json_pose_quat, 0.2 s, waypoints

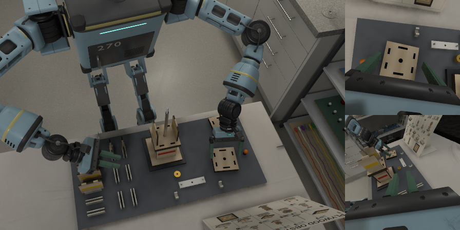R 530 -159 242, 33 82 -46, 93 -37 1, 22. L 577 284 67, 52 -16 -84, -28 -96 1, 110. Base. Camera 984 -207 1250, -47 25 -84, 38 92 7
{"right": {"position": [0.530, -0.159, 0.242], "rotation": [0.288, -0.706, -0.481, -0.433], "gripper": 0.022}, "left": {"position": [0.577, 0.284, 0.067], "rotation": [0.043, 0.950, -0.133, 0.278], "gripper": 0.110}, "base": [0.000, 0.000, 0.000]}

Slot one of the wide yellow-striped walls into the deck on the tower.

{"right": {"position": [0.510, -0.196, 0.207], "rotation": [0.274, -0.704, -0.536, -0.377]}, "left": {"position": [0.577, 0.283, 0.067]}}
